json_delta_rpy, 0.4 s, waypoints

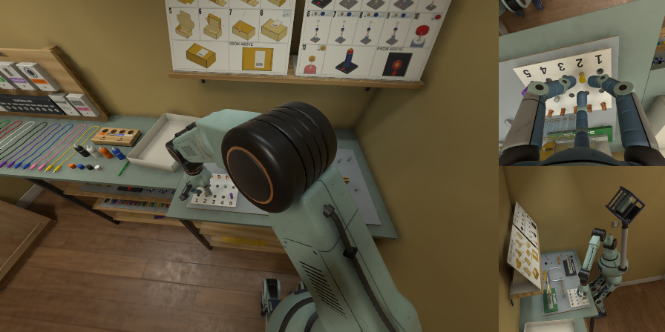R 351 430 72, 1 0 -100, 66 75 0, 22, tips 0 -19 147, 17 10 147, -16 9 147. Base. Camera 47 217 665, 60 6 -80, 10 -100 0

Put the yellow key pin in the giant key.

{"arm": {"position": {"x": -0.2, "y": 1.2, "z": -9.8}, "rotation": {"roll": 0.1, "pitch": -0.1, "yaw": 0.0}, "grip": 0.14, "thumb": {"thumb_x": 0.0, "thumb_y": 2.4, "thumb_z": 0.0}, "index": {"index_x": -2.0, "index_y": -0.9, "index_z": 0.0}, "middle": {"middle_x": 2.4, "middle_y": -1.4, "middle_z": 0.1}}, "base": {"forward": 0.0, "left": 0.1, "turn_left": 0.0}}
